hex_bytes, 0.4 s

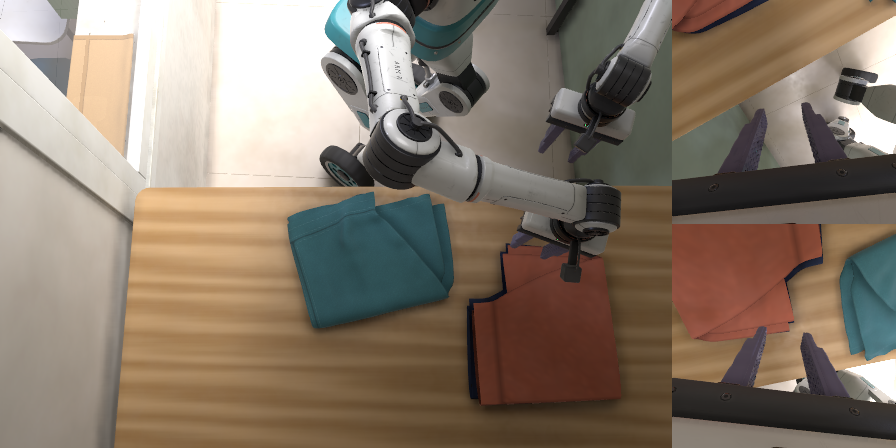R 362 1064 235, -4 100 1, -94 -4 35, 47. L 431 1065 424, -1 100 -3, -94 0 35, 48. Base. Camera 1193, 0 97 25, 100 0 0

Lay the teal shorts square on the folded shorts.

80880F801800800800A1F800800800800800800A0EB287FF7FF
